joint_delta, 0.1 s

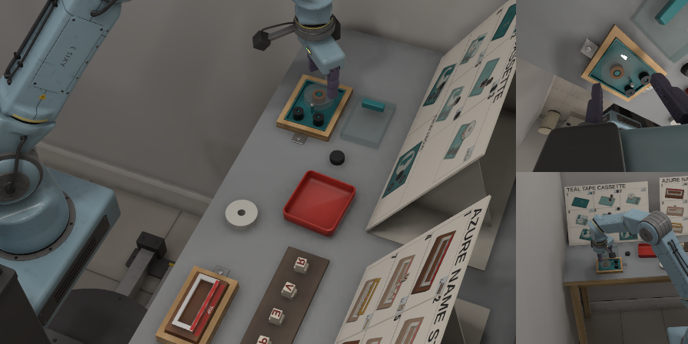R joints 43 34 -3 87 -17 68 -23, 454 -394 69, 1 -1 -100, -67 -74 0, 63. Torso joints 416. Camera -553 -801 1146, 55 29 -78, 41 -91 -6

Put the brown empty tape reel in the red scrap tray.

R498497507516500489487500
